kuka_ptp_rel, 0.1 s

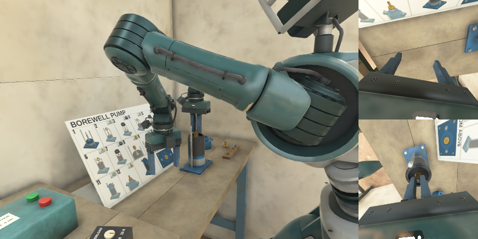R joints 94 39 -88 105 -87 94 156, 445 -148 167, 1 -1 -100, 100 -1 1, 12. L joints 116 22 -128 103 -70 59 45, 439 94 100, 1 -1 -100, -39 -92 0, 82. Torso joints 324. Base. Camera 37 639 410, 52 -83 -22, -85 -52 -3

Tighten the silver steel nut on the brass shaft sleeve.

R: GRIP(0.0)
